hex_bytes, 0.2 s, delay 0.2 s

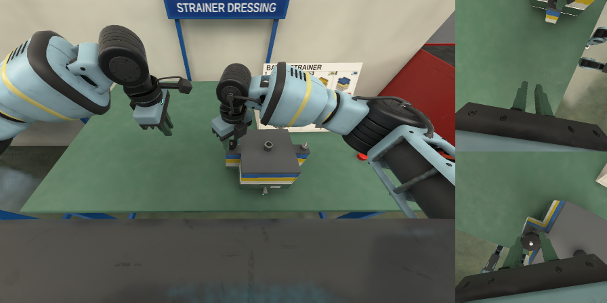R 13 396 315, -1 100 1, 80 0 60, 33. L -175 323 314, 1 99 15, 1 15 -99, 16. Base. Head 0 54. Camera 568, 0 81 58, 100 0 0

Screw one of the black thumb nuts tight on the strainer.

8018057F98008058C7FFF800800800800800800DA6800800800800800
